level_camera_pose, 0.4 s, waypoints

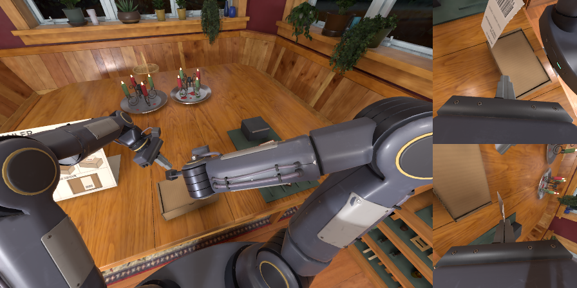R -32 443 349, 0 67 74, -26 -71 65, 0. L -184 504 368, 53 85 -7, -13 0 -99, 0. Base. Head -17 46. Camera 1420, 0 72 69, 100 0 0
R492611337500567574474429565000 L454626342553585493487500401000 B500500500 E500500

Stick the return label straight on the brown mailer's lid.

R475617329500568574474429565000 E501500
